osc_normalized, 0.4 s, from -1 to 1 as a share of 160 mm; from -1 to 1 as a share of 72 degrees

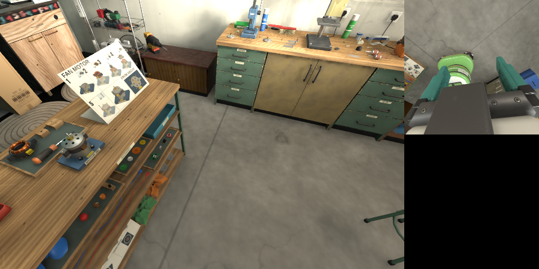R 571 -331 313, 0 0 -100, 0 -100 0, 94. Base. Head 50 48. Camera 493 255 668, 43 51 -74, 77 -64 0

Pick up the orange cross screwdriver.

[0.000, 0.000, 0.000, 0.000, 0.000, 0.000, -1.00, 0.418, -0.012, 0.087, 0.000, 0.000]
